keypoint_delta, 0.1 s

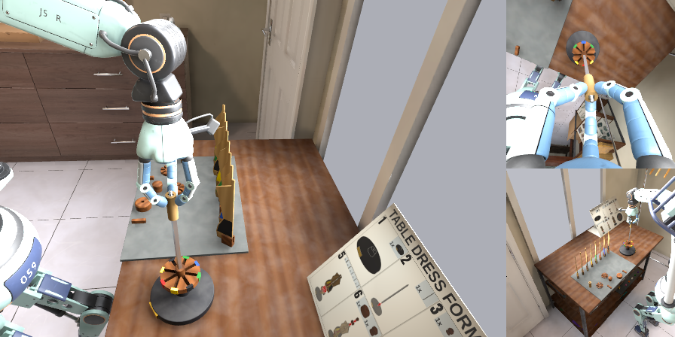R -121 391 417, 2 99 -12, 14 -12 -98, 15, tips 0 -15 146, 13 8 147, -15 9 147. Base. Camera 717, 4 61 79, 100 -7 0

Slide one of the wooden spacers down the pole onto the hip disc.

R497520519508494448503492480t500504498i496498498m505497497 B500500500
